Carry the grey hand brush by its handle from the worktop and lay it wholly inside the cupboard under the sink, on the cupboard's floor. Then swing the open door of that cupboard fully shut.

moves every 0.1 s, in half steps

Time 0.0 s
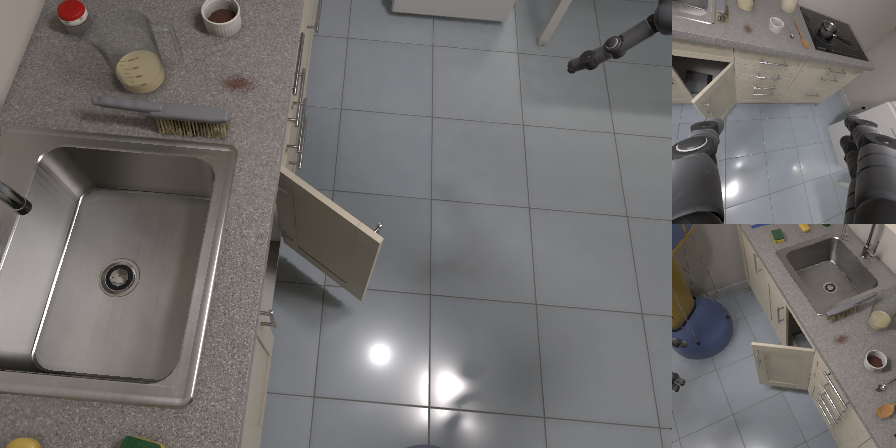C568 R618663418443570543530470590152t500408677i515590678m485590678e732651312

R501496496t500501500i500499500m500499500
R498506489501500503500t500509500i500491500m500491500
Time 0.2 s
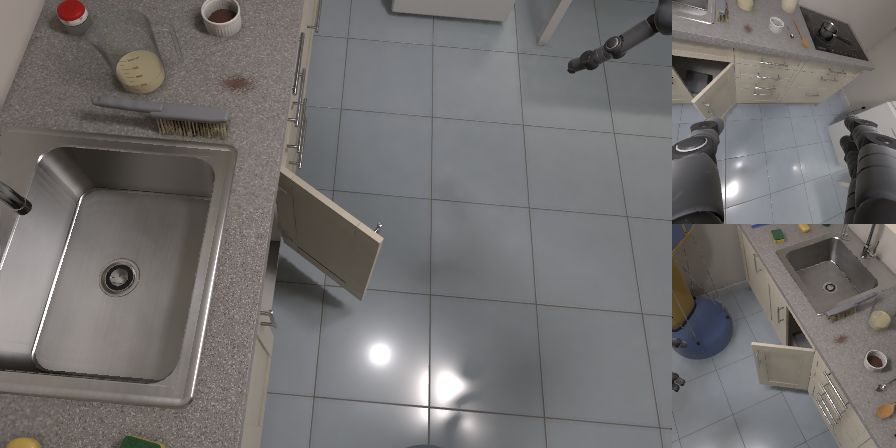C568 R618663417443570543530470590152t500409677i515589678m485589678e732651312

R496522478504502508500t500512500i500488500m500488500
R493546464508502513500t500511500i500489500m500489500
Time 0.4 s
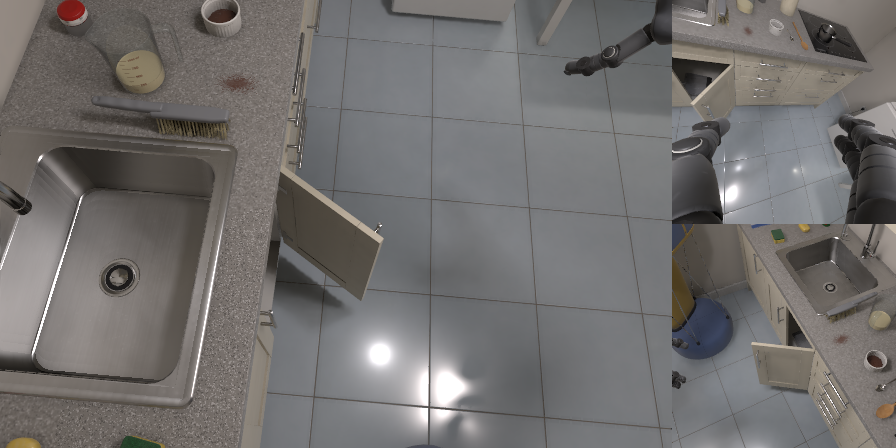C568 R617666415441568544532469590139t500418677i515580679m485580679e734655310

R487568451509504518500t500509499i500490499m500490499
R479582442510504521500t500507500i500489500m500489500e532606413
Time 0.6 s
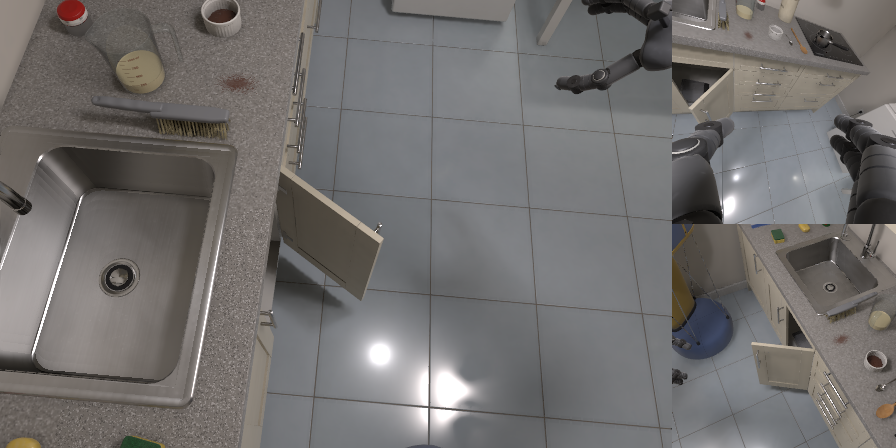C568 R615674410438562548535468588129t500423677i515574678m485574678e737664303

R468586440509504523500t500506500i500489500m500489500
R459584443506502523500t500506500i500489500m500489500
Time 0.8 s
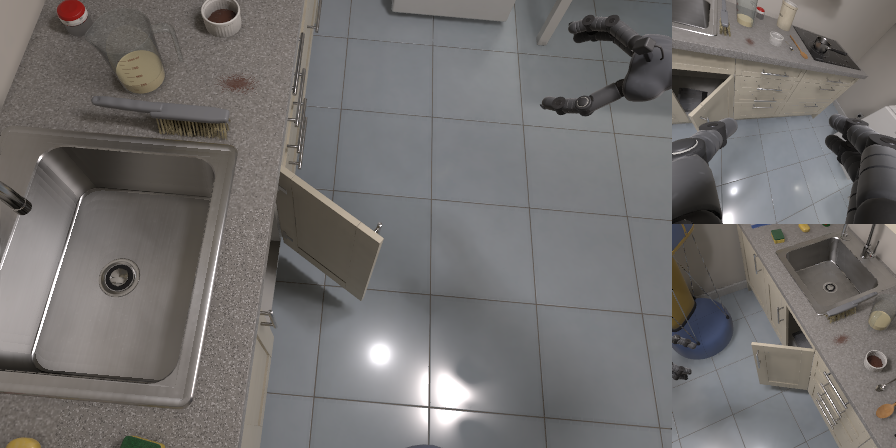C568 R611684404434556550539469587118t500427677i515568678m485568678e739674294

R448586448506502523500t500507500i500489500m500489500
R440580457504502522500t500507500i500489500m500489500
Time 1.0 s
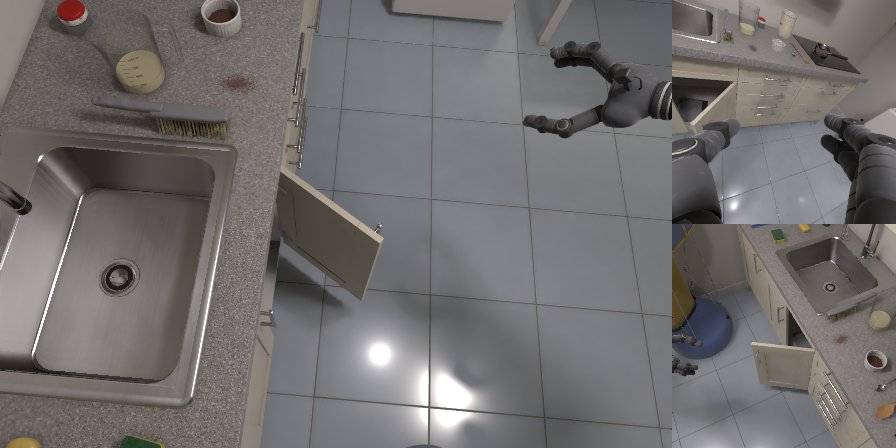C568 R605693399430550552542470586107t500431677i515561678m485561678e740684287

R430578460501504520500t500508500i500489500m500489500e492566458
R422568469498502518500t500508500i500488500m500488500e487544484
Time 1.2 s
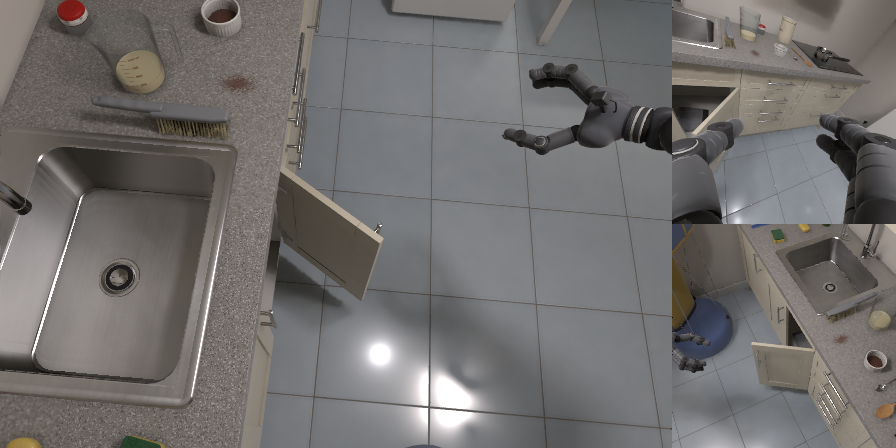C568 R598701396428545552545474585097t500436677i515555678m485555678e739691283

R413562475494502516500t500509500i500488500m500488500
R406554485492502512500t500509500i500488500m500488500
